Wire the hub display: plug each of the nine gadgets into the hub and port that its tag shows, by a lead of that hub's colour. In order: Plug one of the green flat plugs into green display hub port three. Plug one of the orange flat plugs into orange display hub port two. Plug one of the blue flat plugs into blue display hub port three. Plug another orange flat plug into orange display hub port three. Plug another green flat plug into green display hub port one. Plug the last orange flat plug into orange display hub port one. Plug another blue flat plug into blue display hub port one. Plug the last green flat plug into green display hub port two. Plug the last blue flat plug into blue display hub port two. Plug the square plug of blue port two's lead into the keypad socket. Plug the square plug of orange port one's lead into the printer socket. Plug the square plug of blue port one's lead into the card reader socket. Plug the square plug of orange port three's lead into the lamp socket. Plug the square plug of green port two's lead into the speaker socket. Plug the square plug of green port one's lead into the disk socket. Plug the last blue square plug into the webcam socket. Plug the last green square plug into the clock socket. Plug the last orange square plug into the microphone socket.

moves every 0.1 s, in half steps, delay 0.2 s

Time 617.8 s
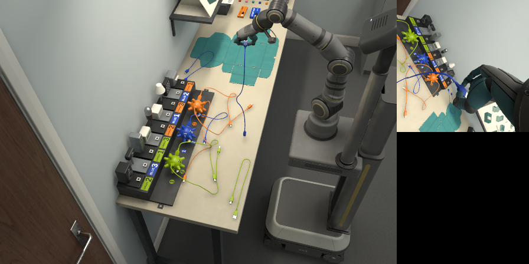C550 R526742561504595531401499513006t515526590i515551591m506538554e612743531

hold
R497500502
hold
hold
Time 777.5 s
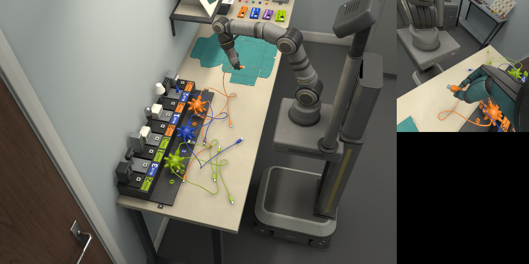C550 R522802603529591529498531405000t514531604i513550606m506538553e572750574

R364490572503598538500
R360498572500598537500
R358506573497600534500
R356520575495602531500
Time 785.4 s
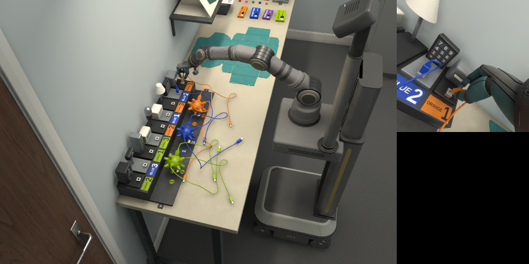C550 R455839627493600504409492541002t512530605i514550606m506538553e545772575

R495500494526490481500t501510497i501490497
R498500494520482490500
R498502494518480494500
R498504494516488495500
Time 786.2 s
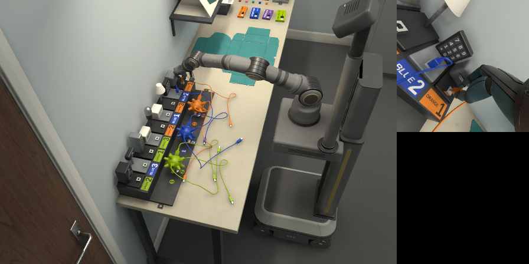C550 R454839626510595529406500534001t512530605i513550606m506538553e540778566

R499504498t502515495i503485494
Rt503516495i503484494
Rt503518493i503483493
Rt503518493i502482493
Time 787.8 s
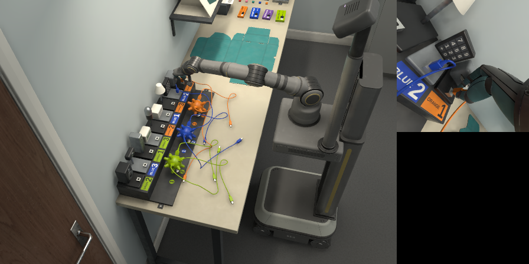C550 R453840625511593535409496540000t509532604i514549606m506538553e538781560

hold
hold
R505520506
hold
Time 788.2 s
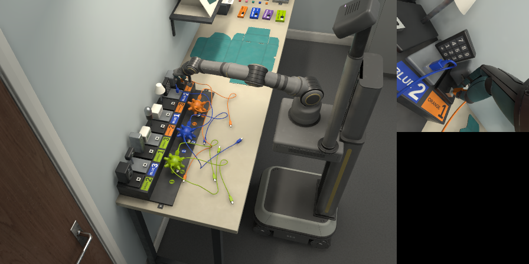C550 R453840625511593536409495540000t509532604i514549606m506538553e538781560

hold
Rt510538476i508462473
Rt511541472i510459469
Rt511541471i510459468
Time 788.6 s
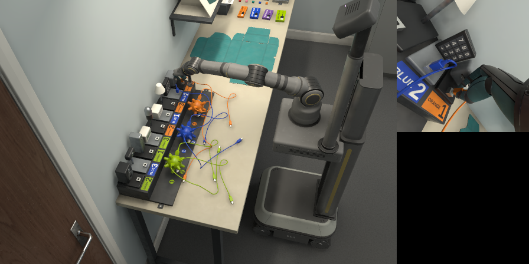C550 R453841625511593536409495540000t509532604i514549606m506538553e538781560

R506520505
R505522506
R505524506t511539473
R504526505
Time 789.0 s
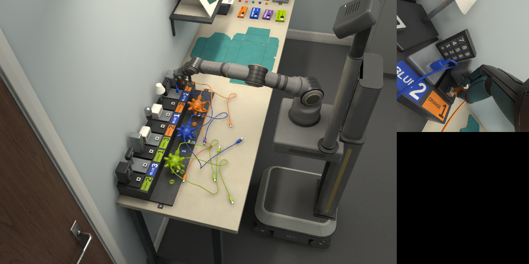C550 R453841625511593536409495540000t508534603i513551606m506538553e538781560

R505528506
R505530506
R505532506
R503532508
R502530506
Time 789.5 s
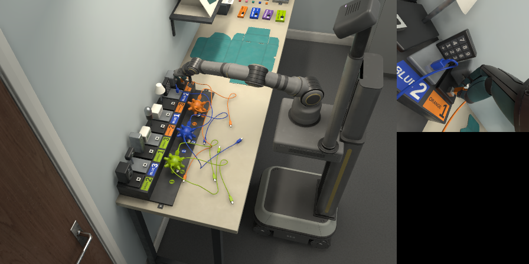C550 R454841625510593536409495540000t508535603i513551606m506538553e538781560

hold
hold
R501518504
R501510502t508532481i508465479
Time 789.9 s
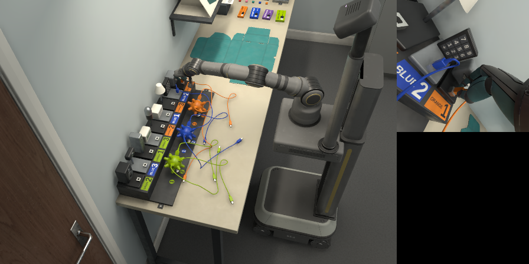C550 R454842625510593536409494540000t508534603i513551606m506538553e538781560

R500508500t502512496i502486496
Rt500499500i500501500
R501510502t500499500i500501500
Rt500499499i500502499
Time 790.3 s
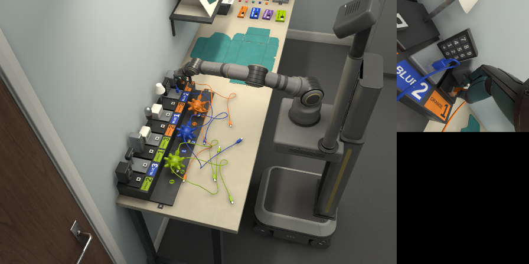C550 R454842624511593536409495541000t508534603i513551606m506538553e538781559

Rt501499500i500502500
Rt501494500i500506500m500500501
Rt503487501i500511500m500499504
Rt503489501i500513500m500499503
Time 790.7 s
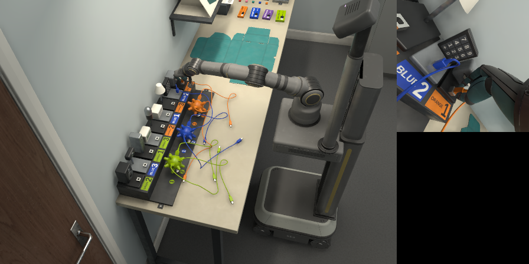C550 R454842624511593536409495540002t508531603i513552605m506538553e538781559

Rt503494501i500514500m500499506
Ri500514499
Ri500514500m500501503
R491506501t501500500i500515500m499500502
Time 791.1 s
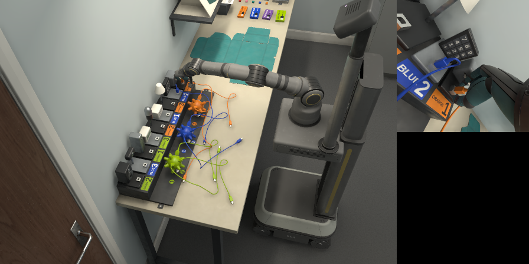C550 R455842624511593536409495540013t511520604i513555605m506536557e539781559

R484488482i500516501m499500502
R481464460496498495500i500517501m499500503
R483420433495484489500i500517501m500501503
R497382418494466482500i500516500m500500501
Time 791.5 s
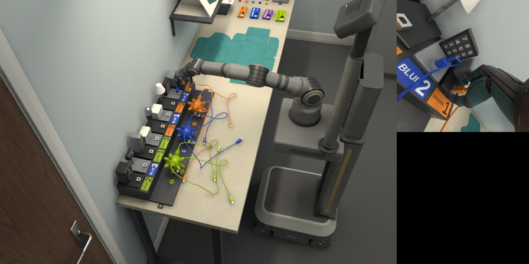C550 R455842624511593536409496541014t512520605i513557604m505536561e539781559

R523358416491448474500i500508500
R546352414489436468500t500501500i500501500
R571376401486424463500i500489501
R588406386482418459500i500487500
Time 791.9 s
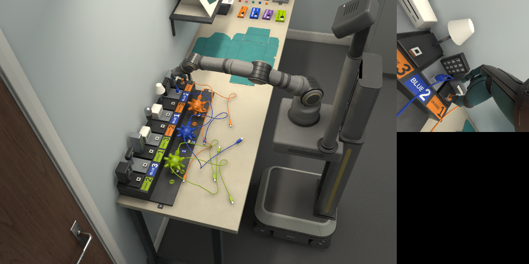C550 R454827613514593535404504528023t513520605i513573605m505537563e543773557

R600442373478412456500i500488500e573430499
R607466368477408455500t500506499i500496499m500500499e565444495
R607484365475406456500t502518495i502486496m500500498
R607494368474406454500t500502499i500496499m500501500
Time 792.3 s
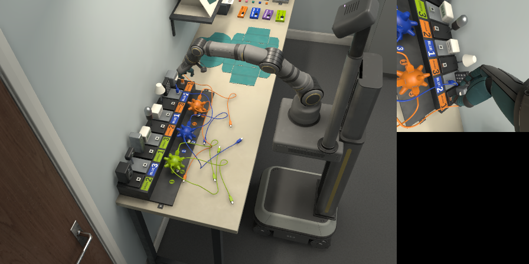C550 R466811596518592534404524486016t513521605i513561605m505536563e554760558

R604496368473406456500t501508497i501488497m500500499
R604498370471406454500t499489502i499505502m500500501
R604500370470406455500
R605504372470408455500
